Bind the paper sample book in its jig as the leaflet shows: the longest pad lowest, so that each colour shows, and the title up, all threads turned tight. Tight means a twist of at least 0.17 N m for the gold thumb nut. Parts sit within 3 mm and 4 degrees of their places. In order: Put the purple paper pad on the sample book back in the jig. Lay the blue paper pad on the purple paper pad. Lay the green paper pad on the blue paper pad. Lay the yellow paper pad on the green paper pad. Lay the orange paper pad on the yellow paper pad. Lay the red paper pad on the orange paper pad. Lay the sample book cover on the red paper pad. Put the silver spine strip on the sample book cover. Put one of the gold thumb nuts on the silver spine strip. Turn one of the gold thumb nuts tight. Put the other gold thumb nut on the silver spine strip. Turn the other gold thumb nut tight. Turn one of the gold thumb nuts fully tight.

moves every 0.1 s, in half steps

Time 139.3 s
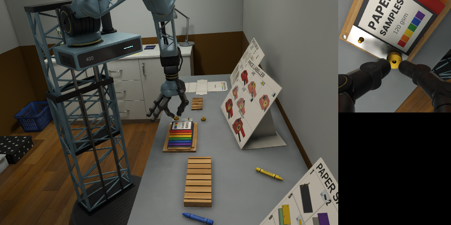C526 R495655561501600500410501456010t500482675i530625657m500516678r470624657e481495490

R500498500500408500500
R500498500500408500500e528458556
R500500500499408502500
R500500500499412502500e529462565
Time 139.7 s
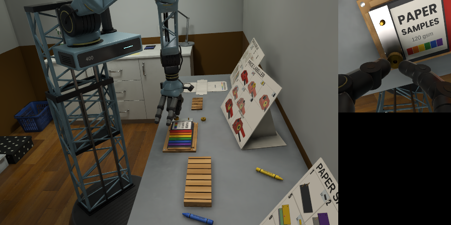C526 R495655561501600500460501408010t500482675i530625657m500516678r470624657e488485503

R500498500500444500500
hold
hold
hold
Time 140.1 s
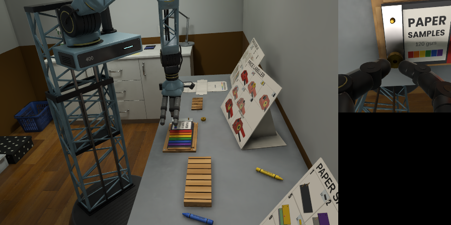C526 R495655561501600501476501403010t500482675i530625657m500516678r470624657e490482508

R503512500e509508505
R503520497500506500500e516512512
R501514496500530500500e507514498
R502510501500558500500e492528467
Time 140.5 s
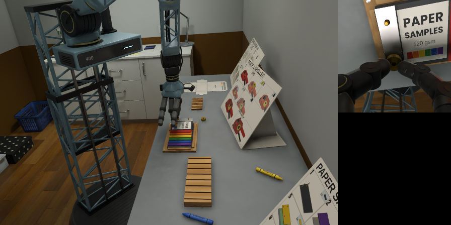C526 R495656560501600500461500408009t500482676i530625657m500514676r470624657e491483509

R502510501500574500500e480542443
R500510500501586498500m500502502e472552431
R500510500501594498500t500500501m500502503e469556426
R502510501503596500500m500503503e467560429
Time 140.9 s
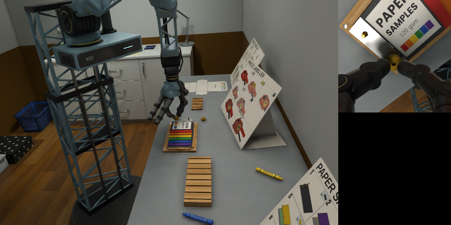C526 R495656560500600500413500450009t500482676i530625657m500514677r470624657e486491497

R502510501503594500500e465564433
R502512501501594498500t500501500m500504503e467564437
R500512500500594500500m500504504e469564441
R501512498500592500500e468564446
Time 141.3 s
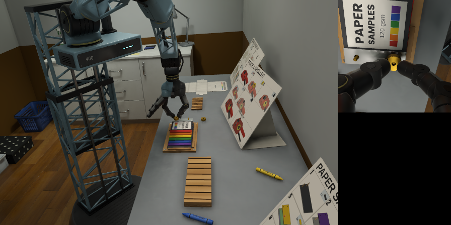C526 R495656561500600500402500518008t500482676i530625657m500513677r470624657e479501485

R501512498501592498500m500505504e465564449
R501512498500590497500m500506504e467566453
R501514498498590499500e470570458
R501514498500590500500m500507504e470566464
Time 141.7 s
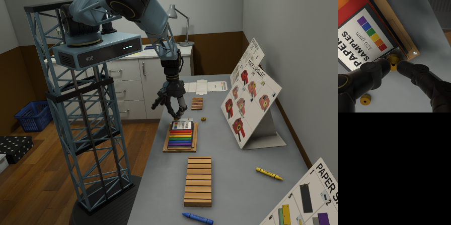C526 R495656561500600501434499576008t500482676i530625657m500513677r470624657e472512475

R501514498500590500500m500508504e469568465
R501514498498590499500e469568465
R500514500498590499500m500509504e471568469
R500514500498590499500e470568471
